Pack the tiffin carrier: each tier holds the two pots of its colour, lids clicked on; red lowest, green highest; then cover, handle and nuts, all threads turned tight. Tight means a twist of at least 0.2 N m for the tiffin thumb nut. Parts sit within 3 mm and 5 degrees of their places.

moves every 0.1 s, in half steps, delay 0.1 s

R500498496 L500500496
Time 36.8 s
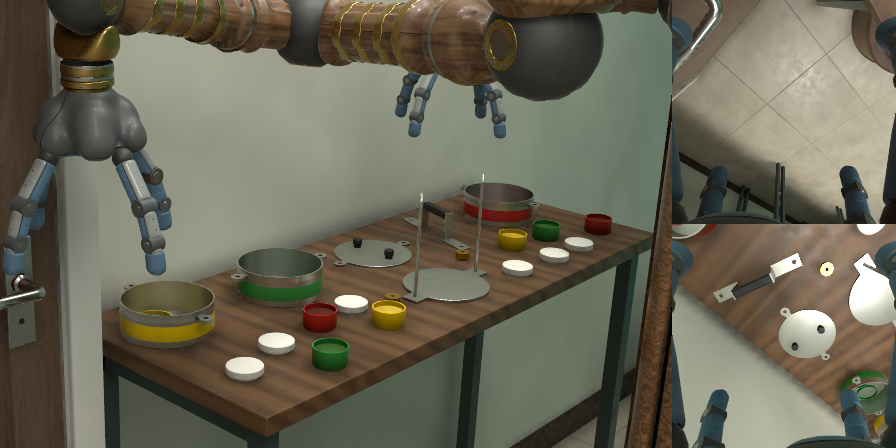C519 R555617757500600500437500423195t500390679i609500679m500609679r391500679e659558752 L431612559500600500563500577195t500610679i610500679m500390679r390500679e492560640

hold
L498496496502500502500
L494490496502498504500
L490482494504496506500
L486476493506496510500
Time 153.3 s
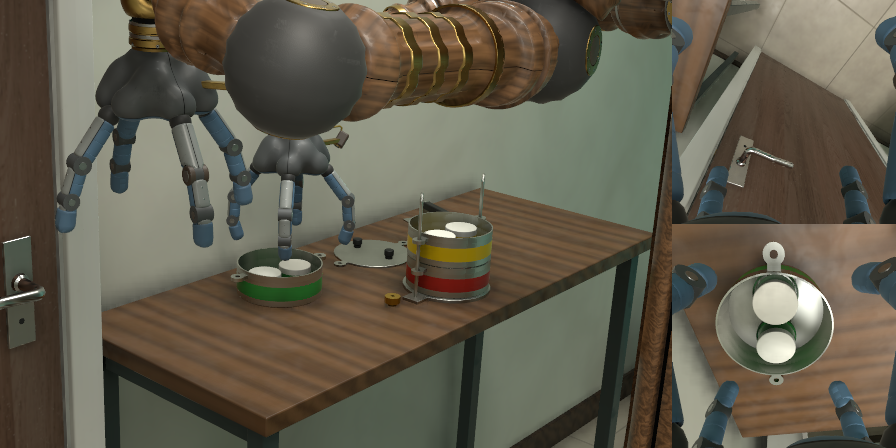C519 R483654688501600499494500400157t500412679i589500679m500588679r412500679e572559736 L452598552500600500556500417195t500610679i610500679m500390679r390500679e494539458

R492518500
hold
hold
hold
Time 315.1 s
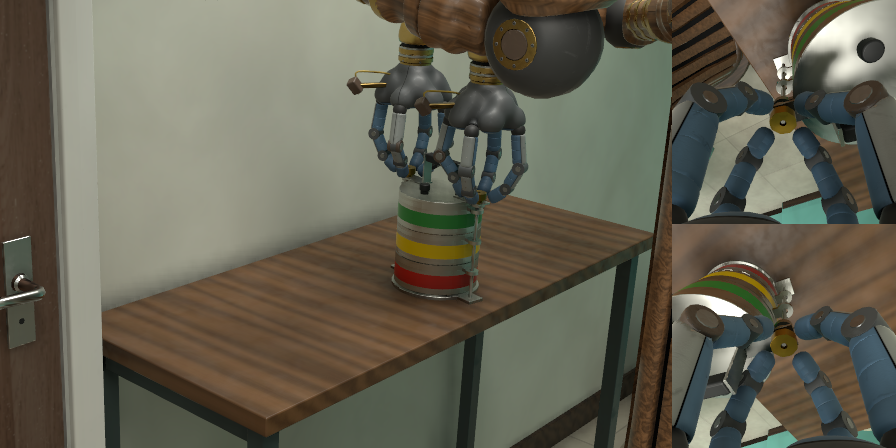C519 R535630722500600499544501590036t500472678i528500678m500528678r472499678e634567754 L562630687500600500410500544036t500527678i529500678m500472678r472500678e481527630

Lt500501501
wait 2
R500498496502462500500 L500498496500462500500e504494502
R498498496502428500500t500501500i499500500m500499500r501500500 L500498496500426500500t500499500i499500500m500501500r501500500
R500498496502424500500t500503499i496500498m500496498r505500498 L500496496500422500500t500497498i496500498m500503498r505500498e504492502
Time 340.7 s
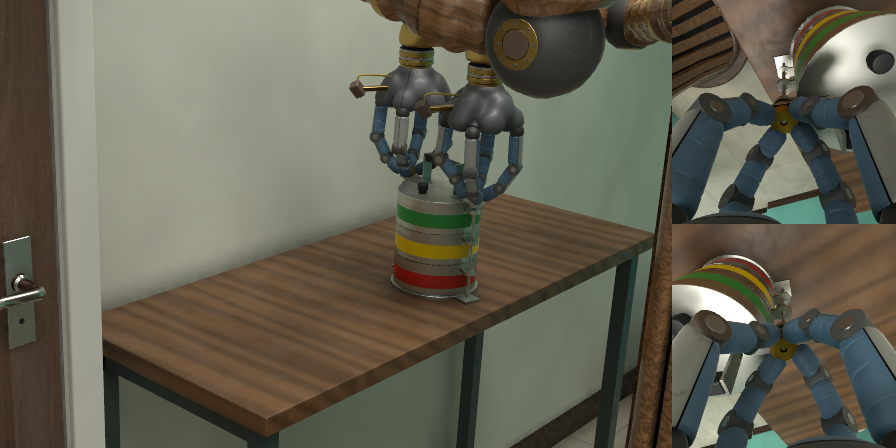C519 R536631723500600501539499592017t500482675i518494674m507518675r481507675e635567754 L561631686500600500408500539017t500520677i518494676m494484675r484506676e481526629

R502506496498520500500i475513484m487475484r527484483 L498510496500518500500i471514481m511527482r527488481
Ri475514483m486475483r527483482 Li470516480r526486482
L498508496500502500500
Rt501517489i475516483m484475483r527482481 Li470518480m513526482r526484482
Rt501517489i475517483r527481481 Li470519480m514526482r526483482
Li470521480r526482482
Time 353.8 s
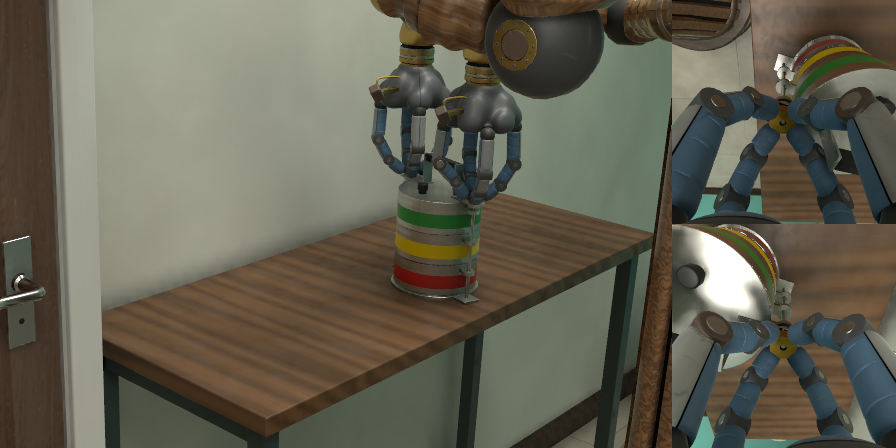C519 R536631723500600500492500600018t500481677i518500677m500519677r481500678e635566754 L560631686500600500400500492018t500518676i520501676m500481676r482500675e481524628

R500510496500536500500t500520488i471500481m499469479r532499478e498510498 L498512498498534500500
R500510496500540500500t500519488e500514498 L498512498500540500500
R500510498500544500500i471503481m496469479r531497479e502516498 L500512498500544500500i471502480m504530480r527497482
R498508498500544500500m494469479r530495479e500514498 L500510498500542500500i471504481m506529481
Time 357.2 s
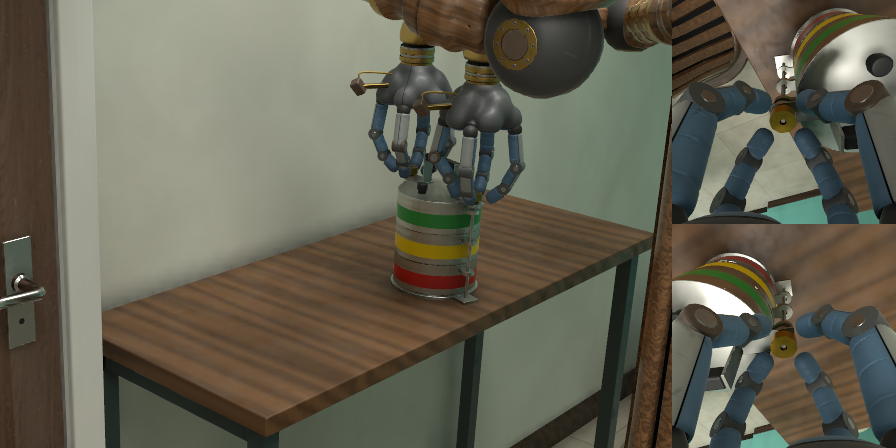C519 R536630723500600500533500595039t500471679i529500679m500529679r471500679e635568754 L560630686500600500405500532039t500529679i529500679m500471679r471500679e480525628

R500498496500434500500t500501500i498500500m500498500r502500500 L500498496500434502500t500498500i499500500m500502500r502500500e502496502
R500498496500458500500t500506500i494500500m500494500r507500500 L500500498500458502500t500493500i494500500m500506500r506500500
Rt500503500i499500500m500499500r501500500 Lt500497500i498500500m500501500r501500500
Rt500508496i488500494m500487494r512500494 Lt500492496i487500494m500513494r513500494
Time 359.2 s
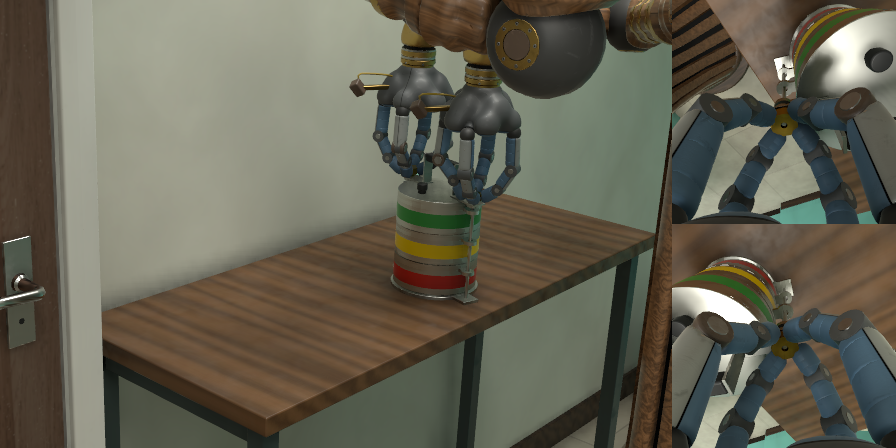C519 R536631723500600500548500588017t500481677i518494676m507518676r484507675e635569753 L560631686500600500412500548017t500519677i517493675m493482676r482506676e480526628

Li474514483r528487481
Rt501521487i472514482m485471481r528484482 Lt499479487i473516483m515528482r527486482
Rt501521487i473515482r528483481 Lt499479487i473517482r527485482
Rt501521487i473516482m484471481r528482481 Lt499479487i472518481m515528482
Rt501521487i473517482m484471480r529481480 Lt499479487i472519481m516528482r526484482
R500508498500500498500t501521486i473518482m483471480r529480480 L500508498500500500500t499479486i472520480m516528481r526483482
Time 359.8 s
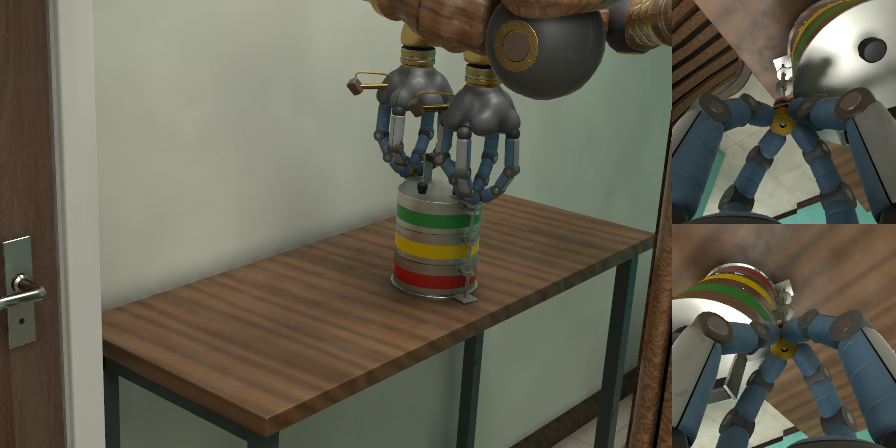C519 R536631723500600500552500585017t500481677i517494675m507518676r483507676e635570753 L560631686500600500415500552017t500519677i518493675m493483676r484506675e481526629

R500500498500488498500t501521486i473519482r529479479 L500500498500488500500t499479486i471521480m517528481r526482482
R500494498500476500500t501516490i477511486m490475485r524486484 L500494498500476500500t499484490i476514484m509523485r522489486
R500492498500484502500t500506497i492504496m496492496r509496496 L500492496500482500500t500494497i492504496m504508496r507496496
R500494496500496500500t500500499i500499500m502500500r501502500 Lt500501500i499498500m499500500r500501500
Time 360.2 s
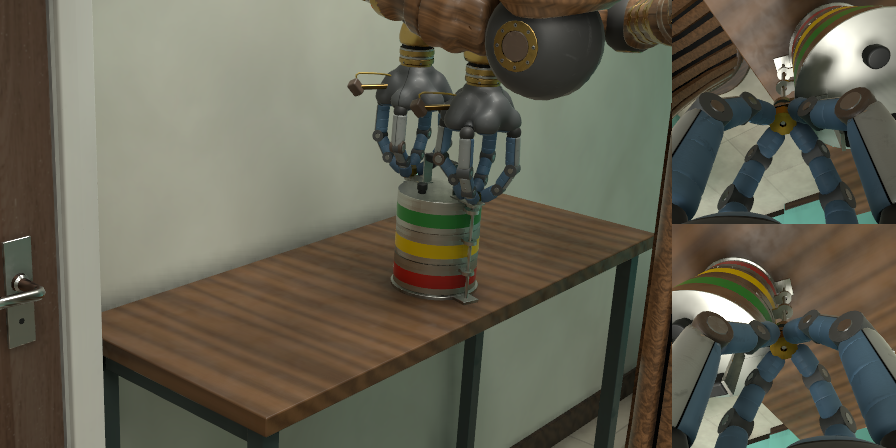C519 R536631723500600500543500591018t500481677i517495676m505518676r482505676e635569754 L560631686500600500410500543017t500519677i519495676m495482676r483505676e481525629

Rt500499499i501499499m502501499r500502499 Lt500501500i500498500m499499500r499501500
Rt500499499i501500499m501502499r499501499 Lt500501499i501499499m499499499r499501499
Rt500498500i502500499m500502499r499500499 Lt500502499m499499499r498500499
Rt500495500i505501500m499505500r495499499 Lt500505500i504501499m501495500r495499500
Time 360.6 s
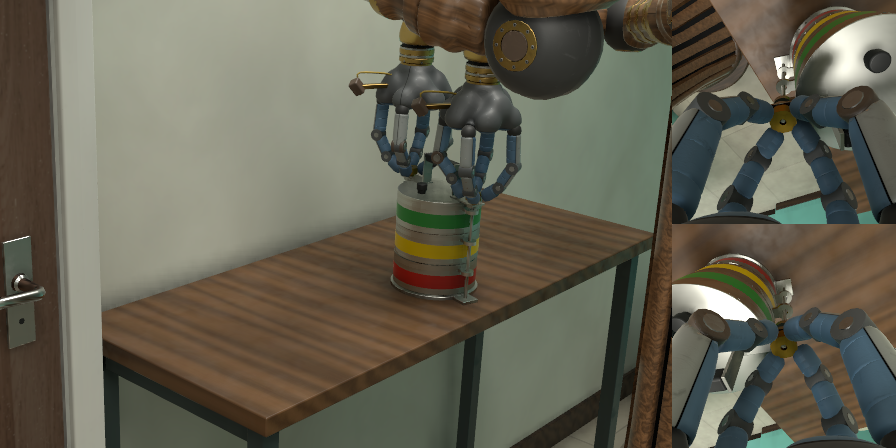C519 R536630723500600500541500591022t500478677i520494676m507520676r480507677e635568754 L560630686500600500409500541022t500522678i521493677m494480677r481506676e481525628

Rt500494501i507504502m496507502r492496501 Lt500506501i507504501m504493501r493496502
Ri507505503m495506503r492495502 Li508505502m505493502r493496503
Rt500497501m496504502r495495502 Lt500503501i505505502m504495502r494496502
Rt500498501i503502501m497503501
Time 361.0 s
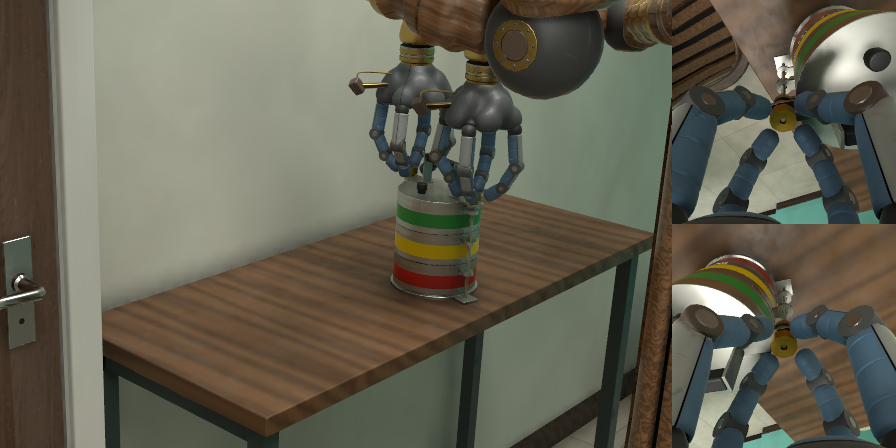C519 R536630723500600500541500591034t500473678i526497677m503526678r473503677e635568754 L560630686500600500409500541034t500527678i527497677m497474677r475503677e481525628

Ri502501501 Lm502498501r498498501
R502498498
hold
hold
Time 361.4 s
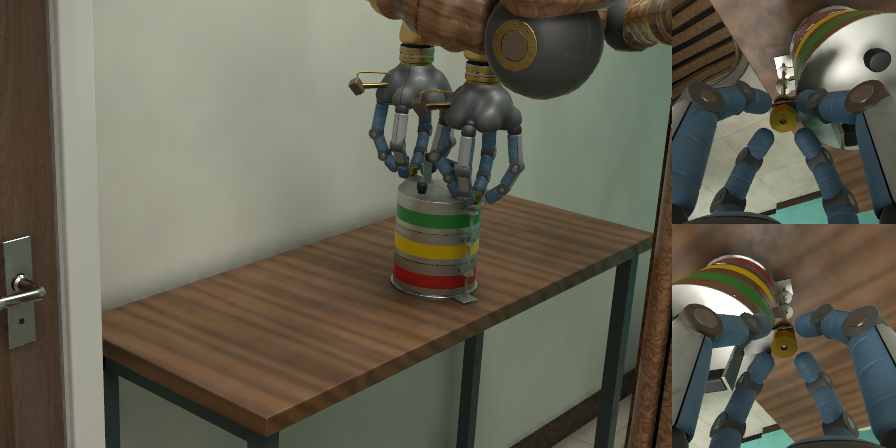C519 R536630723500600500541500591038t500471679i529499679m500529679r471501678e635568754 L560630686500600500409500541038t500529678i529500678m500471679r471500679e481525628

R500498496500476502500r499499501 L500500498500476500500i500500501e500496500
R500498496500450502500t500501500i499501500m500499500r501499501 L500500498502450498500t500499500i499500501m500501500r501500500
R502498496500436500500t500503499i495501498m500495498r504500498e498486502 L500500496502436500500t500498499i497500499m500504498r505500498
R500500496500436500500t500502500i498500500m500498500r502500500 L500500496500436500500t500499500i498500500m500502500r502500500
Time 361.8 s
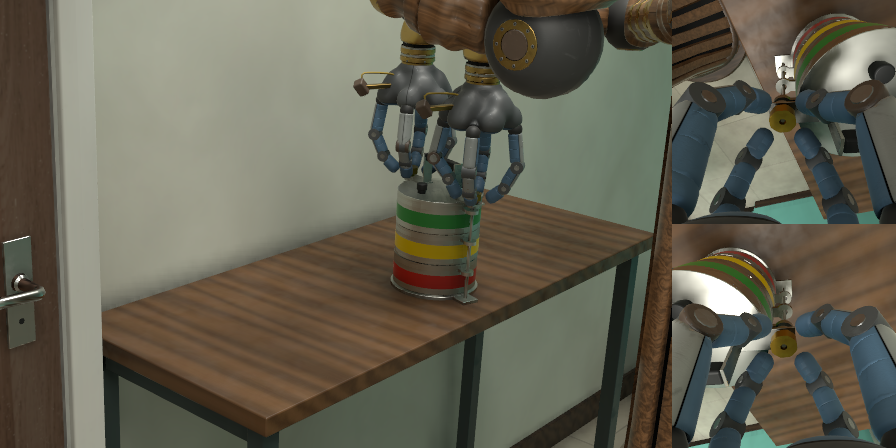C519 R536630723500600500523500597038t500471679i529500679m500529679r471500679e635568754 L560630686500600500403500523038t500529679i529500679m500471679r471500679e481524628

R500498498502460500500t500506500i496500500m500494500r505500500 L500498498500460500500t500494500i495500500m500507500r504500500
R500498498502486500500t500509501i497500501m500492501r507500501 L500498498500486500500t500491501i492500501m500508501r503500501
R500498496500498500500t500504500i496500500m500496500r504500500 Lt500496500i495500500m500504500r504500500e500500500
Rt500504500i495500500m500495500r505500500 Lt500496500i494500500m500505500r505500500
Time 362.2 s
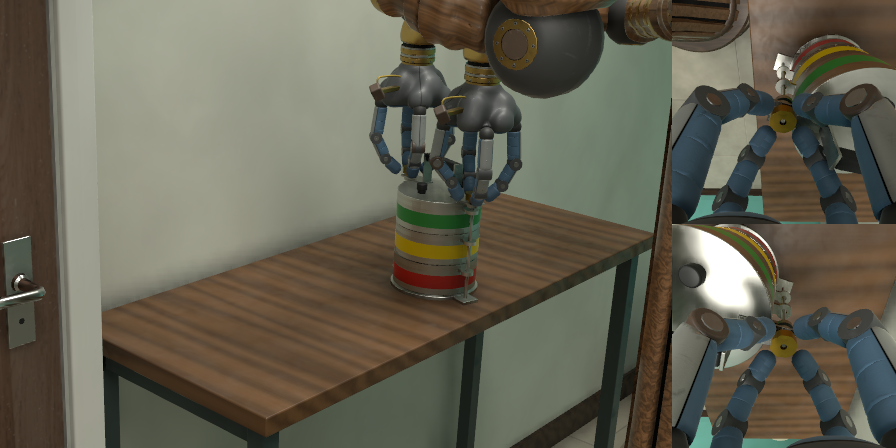C519 R536630723500600500491500600027t500477679i525500679m500524679r476500679e635565754 L560630686500600500400500491026t500523679i524500679m500477679r475500679e481524628

Rt500500499i495500500m500499500r501500500 Lt500500499i499500499m500501500r505500500
Rt500506497i493500496m500491496r509500496 Lt500490495i485500492m500514493r512500493
Rt500511494i486500491m500483490r516500490 Lt500482490i474500484m500525485r522500486
R500500498t500514493i483500489m500480488r520500488 L500500496t500481489i472500482m500527482r523500484
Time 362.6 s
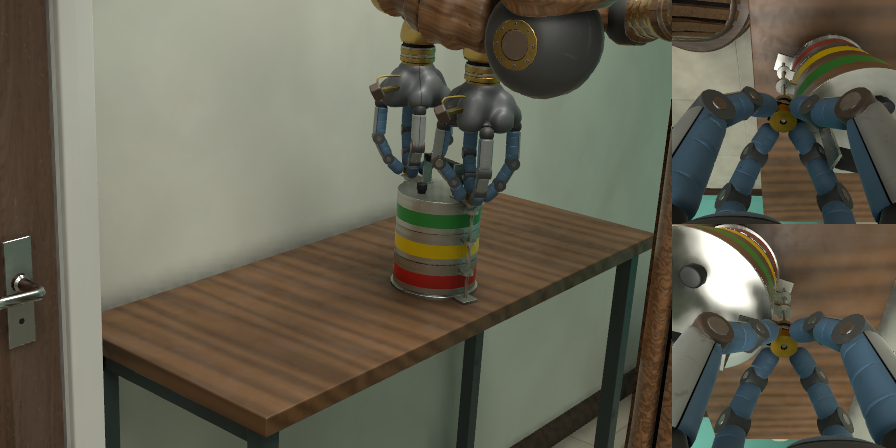C519 R536630723500600500492500600021t500480678i520500678m500521679r479500679e635566754 L560630686500600500400500492020t500520678i521500679m500480679r481500678e481523628

R500506498500506500500t500514493i483500490m500479488r520500489 L500506496500506500500i472500483m500527483
R502512496500514500500t500517491i479500488m500476486r523501486 L500512496500514500500t500482489i471500482m500528482r522501485
R500512498500526500500t500518489i477500485m500473483r527500483 L500512498500526500500t500481489m500528482r523501485e498510502
R500512498500536500500t500519489i475500484m499471482r527499483 L500512498500536500500t500480488i470500481m501529481r524500484e498512502
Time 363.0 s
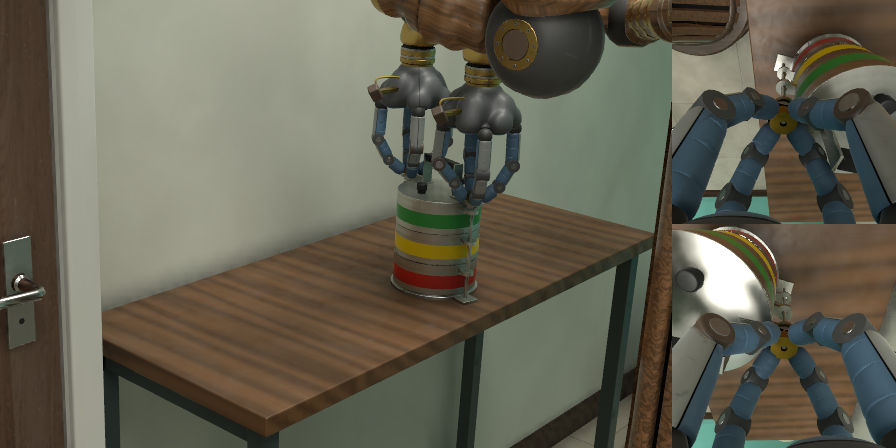C519 R536631723500600500500500600018t500482678i519500677m501520678r481501677e635567754 L560631686500600500400500500018t500519678i520499678m499481678r482500676e481524629

R500512498500540500500t500518489 L500510498500540500500m502530481r525499484e498516502
R500510498500542500500i475502485m496471482r526497484e498512498 L500510498500542500500i471503481m504529481e496514500
R500510498500544500500i475504485m494472482r525495484e498512498 L500510500500542500500t500480488m506529481r526496484e498512502
R498510498500542500500e498514498 L500510500500542500500i472506482m508529481r526494484e498512502
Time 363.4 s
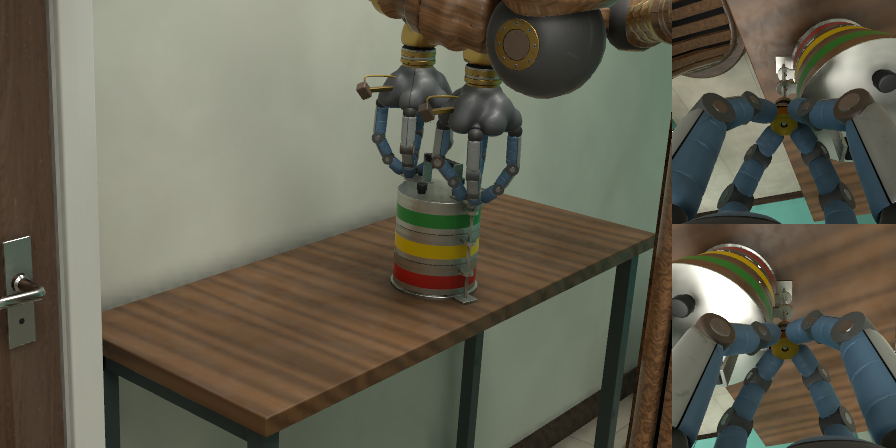C519 R536631723500600500526500596017t500482677i519497677m505519677r482504677e635568753 L560631686500600500404500526017t500519677i518496677m495482677r482503676e481525628

R498510498500536500500i476507485m491473483r524492485 L500510500500538500500i472508482m509529481e496514500
R498510498500530500500 L502510500500530498500i473510483m511529481r525492484e496514500
R498508498500520500500t500519489i476510485m488472483r524489485 L502510500500518498500i473512483m513529481r525490484e498508500
Ri476511485m487472482r524487485 Lt499480488i474514483m514529481r525489484e500508502
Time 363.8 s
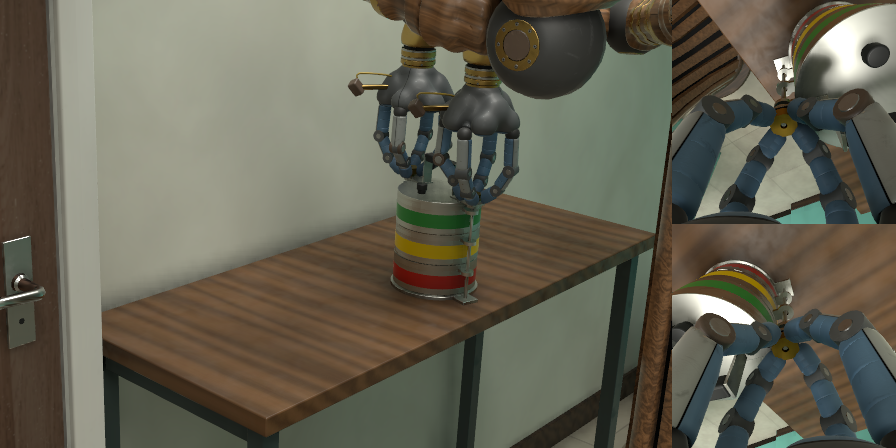C519 R536631722500600500552500585017t500482677i518495676m507519677r483506676e635570753 L560631686500600500414500552016t500518677i517493677m492482677r482505676e480525628

Lt499480488i474515483m515529481r525488484
Rt501519488i476513485m485472482r524485484 Li473507481m508528481r526495483
hold
Rt501519488i477515485m484473482r524483484
R500508500500500500500 L502508500
R500500500500488500500t501519488i477516485m483472482r525482484 L502500500500488498500
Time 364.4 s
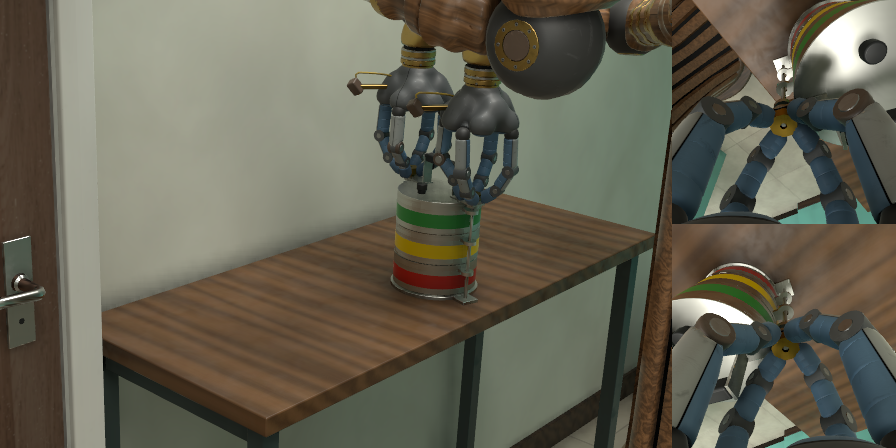C519 R536631722499600500553500585017t500482677i519496676m507519677r483506676e636570753 L560631686500600501415500553016t500518677i517492676m491482677r482506676e480525628

R500492500500478500500t501515491i481508489m490477486r521490487 L502494500500474498500t500485491i479504487m505523486r520496487
R498492498500484500500t500505497i493504497m496492496r507496496 L502492500500482500500t500495497i492502496m502508496r507498496
R500494498500496500500t500500499i500499500m502500500r500502499 L502492500500494500500t500501500i500499500m499500500r500501500
R500494496t500499500i501499500m502501500r500502499 L502494498t500501500i501499500m499499500r499501500
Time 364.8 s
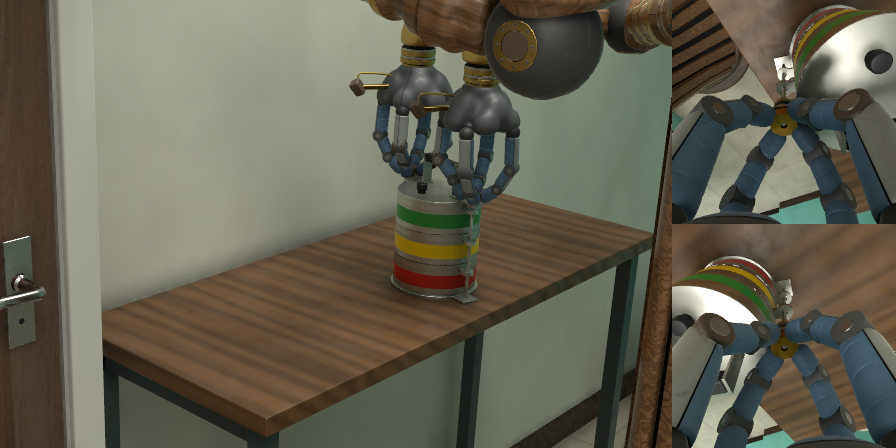C519 R536631723500600500541500591018t500481678i519496677m505519677r482504677e635569753 L560631686500600500409500542017t500519677i517493677m492481677r481505676e480525628

Rt500499499i501500499m501502499r499501499 Lt500501499i501499499m499499499r499501499
Rt500499499i502501499m500502499r499500499 Lt500502499i501500499m500499499r498500499
Rt500494500i506501500m499506500r495499500 Lt500506500i506501500m501494500r494499500
Rt500493501i508503501m496507501r492497501 Lt500508501i508505501m505492501r492496502
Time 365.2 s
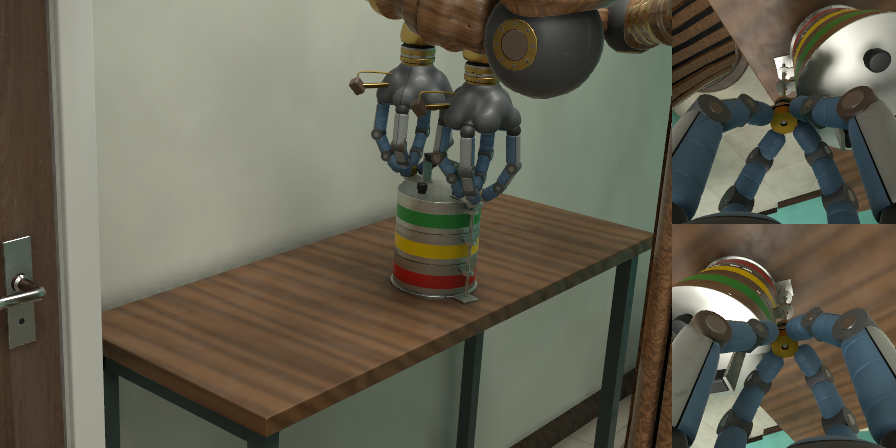C519 R536630723500600500542500591023t500479677i521495677m507521677r480506677e635569753 L560630686500600500409500542022t500521677i520492677m491479677r479506676e480525628

Rt500494501i507503502m495506501r492496502 Lt500506501i508506501m506493501r493496502
Rt500497501i503503502m495504501r495496502 Lt500503501i505505501m506496501r496496502
Ri501502501m497502501 Li503503501m504498501
Li501502501
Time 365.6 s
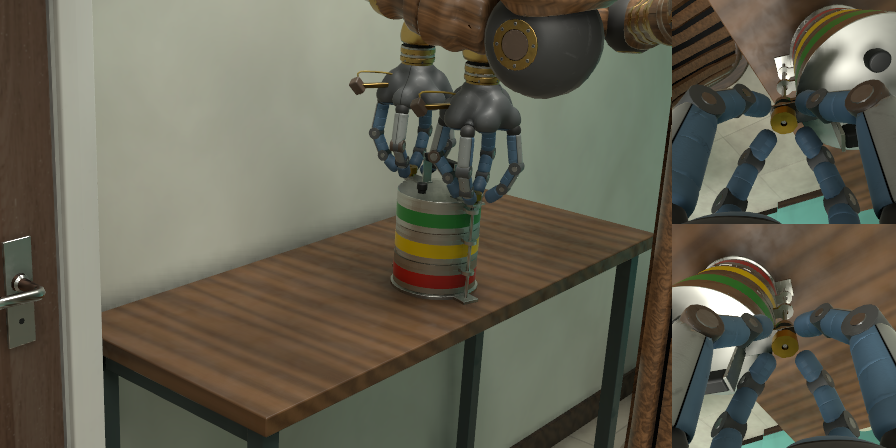C519 R536630723500600500542500591036t500472678i529498678m502528678r472502678e635569753 L560630686500600500409500542037t500529678i528498678m497472678r472502678e480525628

Rt500499500r499499500
Lr500499500
hold
R502498498500496500500 L500498496500496500500
R502498498500474500500 L500498496500474500500e504494502
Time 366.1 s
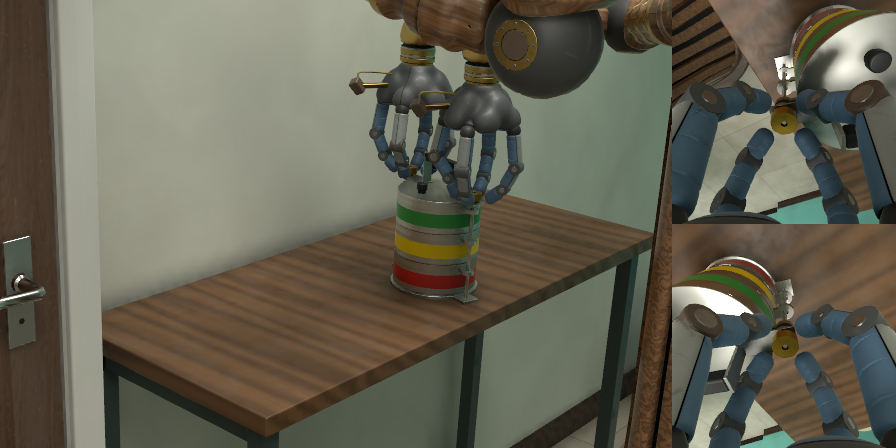C519 R536630723500600500541500591039t500471679i529499679m500529679r471500679e635569753 L560630686500600500409500541038t500529679i529499679m500471679r471500679e480525628

R500498498500450500500t500502500i499501500m500499500r501500500 L500498498500452500500
R500498498500436500500t500503499i496500498m500495498r504500498e494484502 L500498498500436500500t500497499i495500498m500505498r505500498
R500498496500434500500t500502500i498500500m500498500r502500500 L500498496500434500500t500498500i498500500m500502500r502500500
R500498496500458500500t500504500i494500500m500493500r506500500 L500498496500458500500t500493500i493500500m500507500r507500500
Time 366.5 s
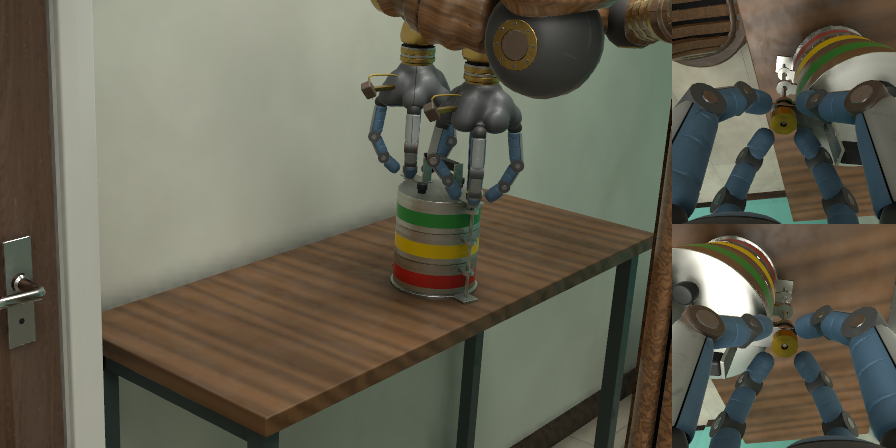C519 R536630723500600500497500600034t500473678i526500678m500526678r473500678e635566754 L560630686500600500400500497034t500527678i526500678m500474678r474500678e481523628

Ri492500501r508500501 Lt500497500i499500500m500501500r501500500
R502498498t500504500i496500500m500496500r504500500 Lt500491496i487500494m500513494r512500494
Rt500504500i495500500m500495500r505500500 Lt500483491i475500486m500525486r525500486
Rt500504500i500500499m499500500 Lt500478487i467500479m500533479r533500480
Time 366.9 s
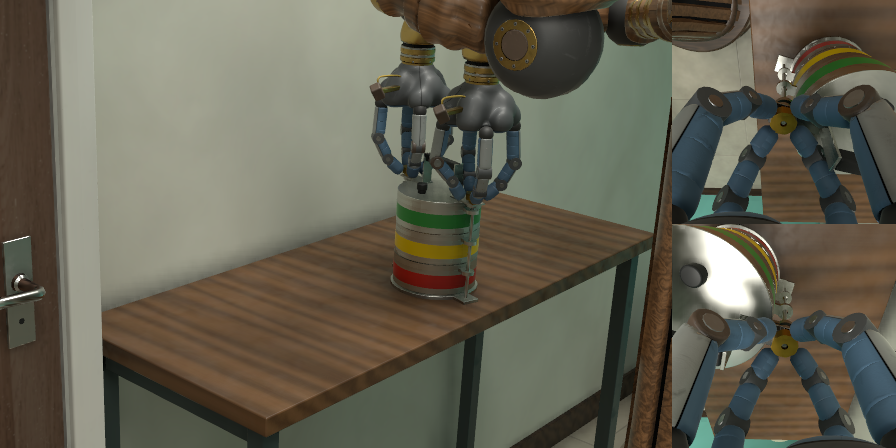C519 R536630723500600500491500600026t500477679i522500679m500522679r478500679e635566754 L560630686500600500400500491022t500520677i520500676m500478677r478500676e481523628

Rt500501500i498500499m499498499r501500500 Li471500481
Rt500508495i485501492m500486492r513500492
Rt500514491i475501486m500476486r522500486
Rm500478487
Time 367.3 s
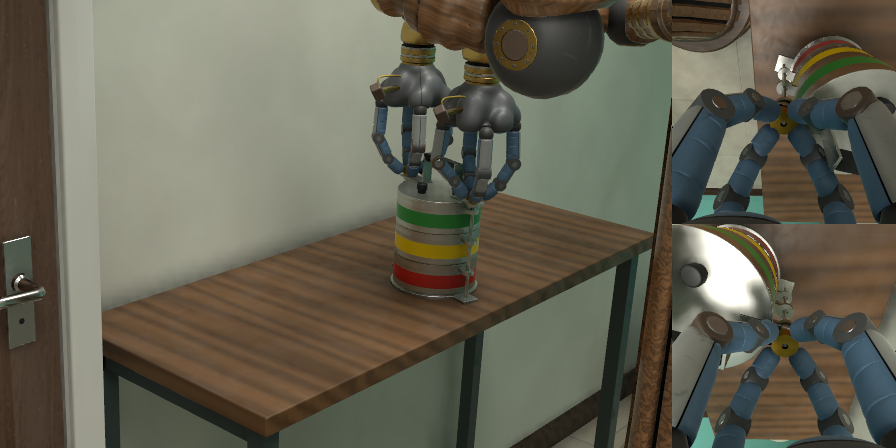C519 R536630723500600500491500600021t500480678i521500679m500520678r481500678e636566754 L560630686500600500400500492019t500518676i518500676m500480676r480499676e481523628

R500498496t500515491i474500484m501476485r523501486 L500500496i472499481
R500506496502506500500t500517490i471500481m502473483r526501483 L500506496500506502500
R500512496502514500500t500519488i468500478m502470480r529501480 L500514496500514502500e502510506
R502512498500524498500t500520488i467500478m502468479r531501479 L500514496500524500500e502508504
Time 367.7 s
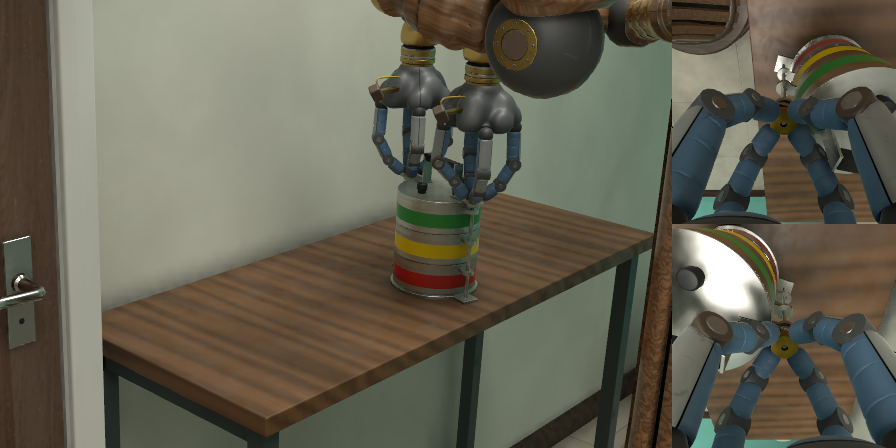C519 R536631723500600501497499600018t500481677i520500678m500519677r482500677e635567754 L560631686499600500400499497018t500518676i518500675m500481676r480500676e481523629

R500512498498534498500i467500478 L500514498500534500500e498512502
R500510498500542500500 L500512498498540500500e496520502
R500510498500544500500 L498512498498544500500e498516502
R500510496500542500500t500519488i467505478m497470480r529497481 L498512498500544500500e500510502
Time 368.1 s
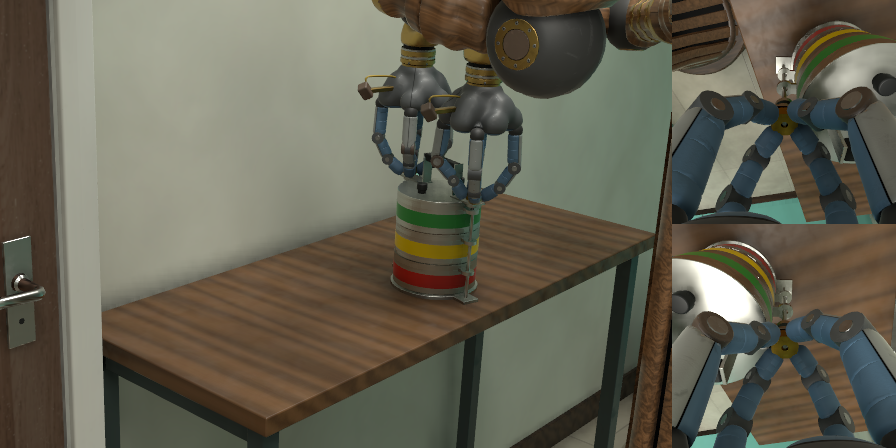C519 R536631723500600501523500597017t500481677i520496677m504518677r483503676e635568754 L560631686500600500402500522017t500518676i517497675m496481676r481504676e481524629

R500510496500540500500i467507478m494470480r528495481 L500512498500540500500i473505483m506528482r528495482
R498510498500536498500i467509478m492470480r527493481e496512498 L500510498498536500500i474507483r528493482
R498508498498530498500i468510479m491470480r527491482e494508498 L500510498498530500500
R500508498498518500500i468511479m490470480r527490482e498506498 L500510498500518500500i474509484m510527482r528490482
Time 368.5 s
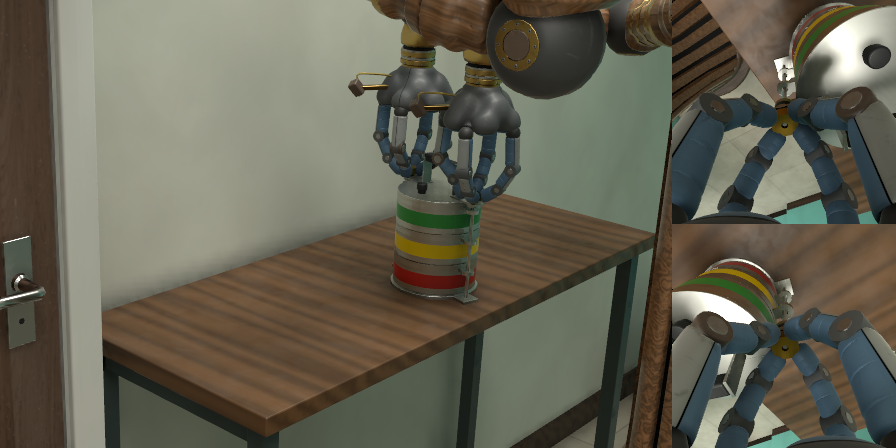C519 R536631723500600500551500586017t500482676i519494677m506518677r484505676e635570753 L560631686500600500414500551017t500518676i516494674m493482675r481506675e481525629

hold
Ri468513478m489470480r527488481 Li475511483m512528482r528489482
hold
Ri468515478m488470480r527486481 Li475512483r528488482
hold
R500508498500500498500t501520488i468516478m487470480r527485481 Li475514483m513527482r528486482
R500500498500488498500 L500502498
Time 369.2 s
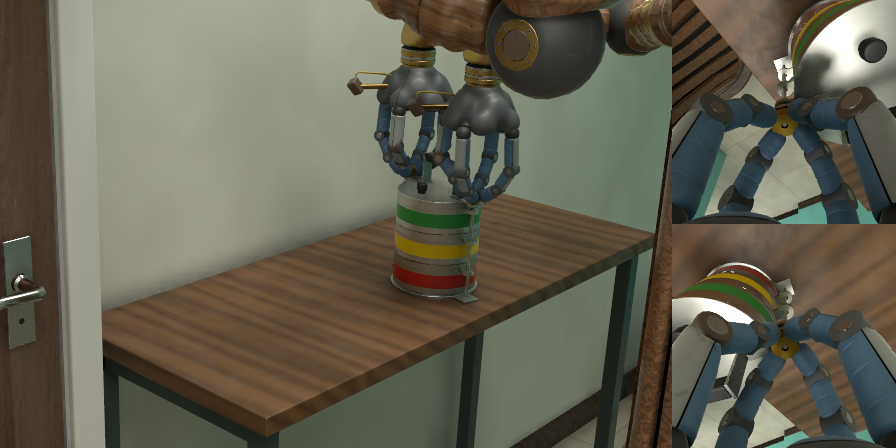C519 R536631723500600500553500585017t500481677i519494677m506518676r484505676e636570753 L560631686500600501415499553017t500518676i516494674m493482675r481506675e481525628

R500492498500476500500t501515491i473510483m494476485r523492486 L500494498t500486491i479506487m506522486r522494486
R500492498500482500500t500505497i491504496m497492496r508496496 L500494498t500495497i493504496m504508496r508496496
Rt500500499i500499500m502500500r501501500 Lt500501500i500500499m500500499r500501500
Rt500499500i501499500m502501500r500501499 Lt500501500i501500500m500499500r499500500
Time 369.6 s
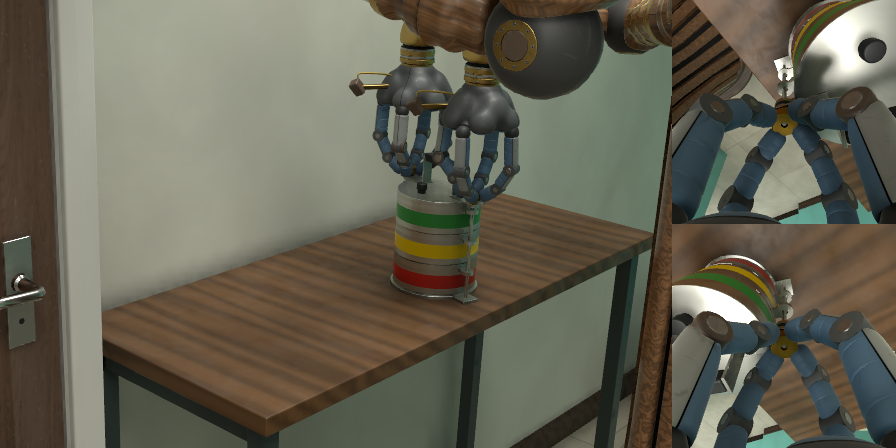C519 R536631723500600500541500591018t500481677i519495677m504518677r482503677e635569753 L560631686500600500415500553018t500519676i517494675m493481676r481506676e480525628

Rt500499499i501499499m501501499r500501498 L502496496t500502500i501501500m500499500r498500500
Rt500498500i501500499m501501499r499500499 Lt500502499i501501499m501499499r498499499
Rt500495500i505501500m499506500r494500500 Lt500502499i502501499m501498499r497499499
R500498496t500493501i507504500m496508501r491497501 Lr498499500
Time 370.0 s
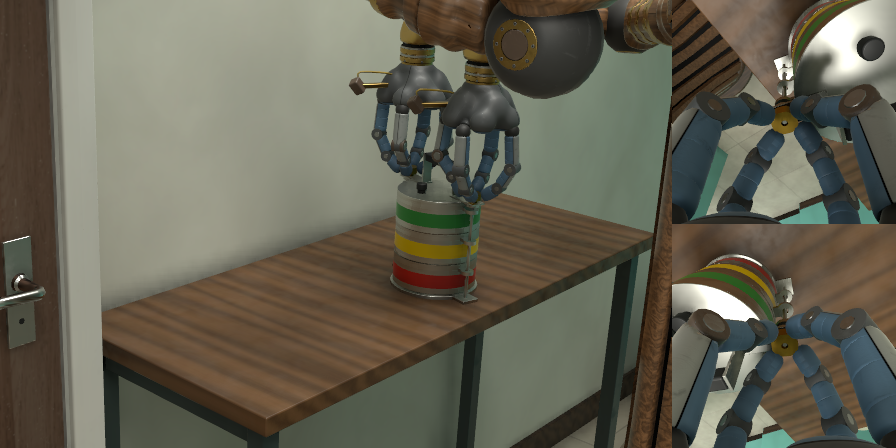C519 R536630723500600500541500591023t500478677i522494678m506521677r481504676e635569753 L560630686500600500416500554023t500522676i519494675m493479676r479507676e480525628

Rt500495501i506504501r492497502 Lt500502501i503501501m501498501
Rt500497501i504504501m496504501r495497502 Lt500503502i505503503m503496503r497497502
Rm498502501 Lt500505502i506504503m505495503r496496502
Rt500499501r499499501 Lt500504502i506504503m505495502r495496502
